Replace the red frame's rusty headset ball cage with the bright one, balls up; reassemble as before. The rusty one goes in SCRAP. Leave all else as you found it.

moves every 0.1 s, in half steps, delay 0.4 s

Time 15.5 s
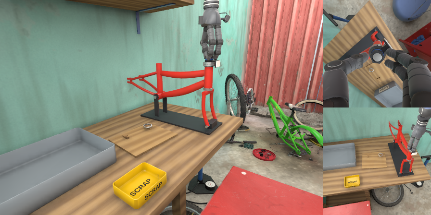C518 R553507458500600500505500400042t500467676i515531678m485531678e634391522

R501498497501596502500
R503498497501598502500t500506500i500492499m500493500
R503498497500598500500t500511500i500488499m500489500e497518508
R501498497500592500500t500511501i500489500
R500496496500556500500t500501499i500499499m500500499e500500500
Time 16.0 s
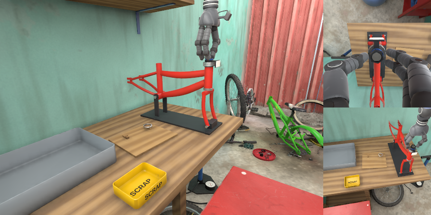C518 R553507458500600500431500427042t500467676i515531678m485531678e634395524

R500498496500520500500t500508496i500497498m500497498e502488495
Rt500515492i500491495m500491495e503482492
R501496497500492500500t500518493i500489496m500489496e506482493
R499496498500456500500t500520493i500487496m500487496e504484494
R499494498500420500500
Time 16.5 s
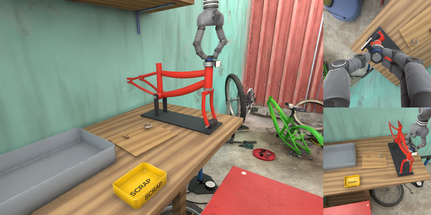C518 R553507458500600500400500497027t500473677i515522678m485523678e633397525

R499494498500404500500i500489497e504486494
R499494498500402500500
R499494498500400500500e504484494
R499496498500400500500
R499496498500400500500e504484494
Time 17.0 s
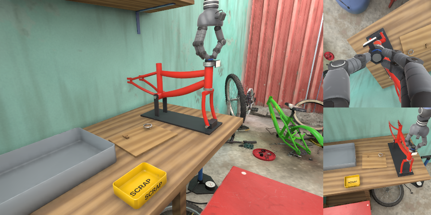C518 R553507458500600500408500462024t500475676i515520676m485521676e634392522

R499496498500402500500
R499496498502404499500e499498498
R498496496502406499500
R498496496500404500500
R499496498500402500500e502488495
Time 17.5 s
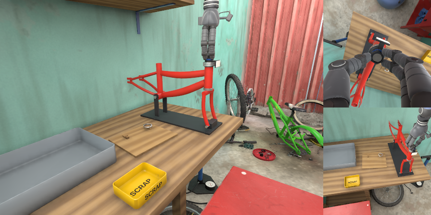C518 R553507458500600499472499404023t500475676i515521677m485522677e635388520

R501496497500402500500
R500496496500400500500t500517493i500487496m500485495e502482490
R501496497500402500500
R501496497501402502500
R501496497501402502500e504482489
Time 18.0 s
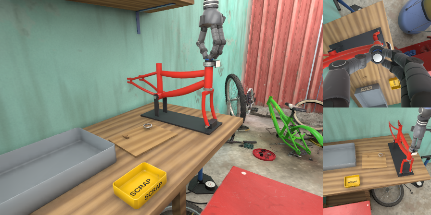C518 R553507458500600499556499417023t500476676i515521677m485522677e635385519

R501496497500402500500
R501494497500402500500
R501496497500402500500e502484488
R501494497500402500500
R502494499500402500500
